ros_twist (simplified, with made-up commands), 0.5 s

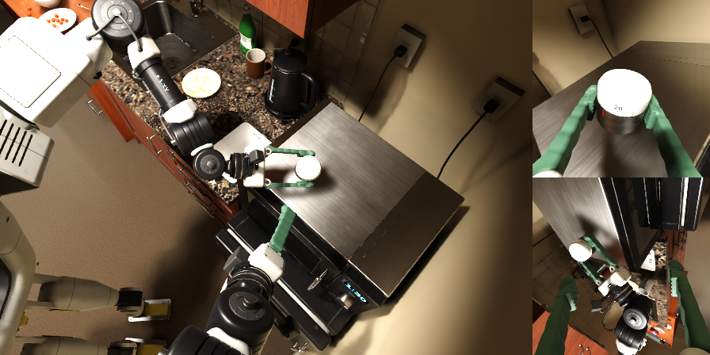R 631 130 1311, 13 67 -73, -64 -50 -58, 124. L 739 343 1201, 97 9 -24, -2 -91 -42, 59. Camera 629 -47 1912, 1 46 -89, 100 0 1

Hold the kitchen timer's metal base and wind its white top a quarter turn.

right_twist: {linear: {x: 0.001, y: 0.000, z: 0.000}, angular: {x: -0.01, y: 0.01, z: 0.01}}
right_gripper: {position: 0.124}
left_twist: {linear: {x: 0.123, y: 0.160, z: -0.001}, angular: {x: -0.50, y: -0.06, z: 0.45}}
left_gripper: {position: 0.049}
